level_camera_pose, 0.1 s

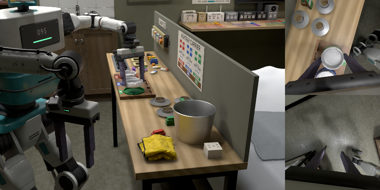R -177 478 754, 0 100 0, -93 0 37, 70. L -46 533 1549, 9 99 -14, -84 0 -55, 95. Base. Camera 606, 0 36 93, 100 0 0
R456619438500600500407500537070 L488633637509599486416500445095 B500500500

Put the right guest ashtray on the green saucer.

R456619438500600500407500536070 L488635638508599487417500445085
